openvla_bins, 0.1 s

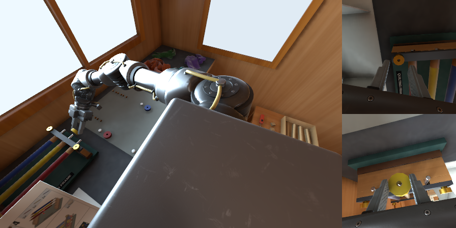R -489 82 693, -34 92 19, 88 38 -29, 41. L -598 361 395, 0 61 79, -70 -57 44, 37. Base. Head -64 53. Camera 704, 0 -61 -80

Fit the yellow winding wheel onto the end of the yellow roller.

128 128 128 128 128 128 72 128 128 128 128 128 128 86 128 128 128 128 128
